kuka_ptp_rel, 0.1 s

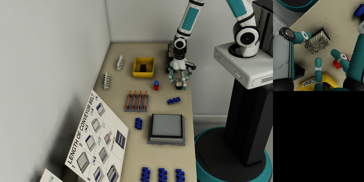R joints 28 21 141 0 18 -3, 350 -155 62, 0 0 -100, 91 -42 0, 62, tips 0 -39 146, 113 -36 129, 24 32 146, -23 31 146, -112 -37 129. Torso joints 764. Base. Camera 942 1064 1056, -20 -75 -62, -95 31 -6

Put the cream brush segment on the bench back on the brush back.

PTP_REL {A1 0.02, A2 1.05, A3 -0.05, A4 0.01, A5 -1.01, A6 -0.03}
GRIP(62.6)
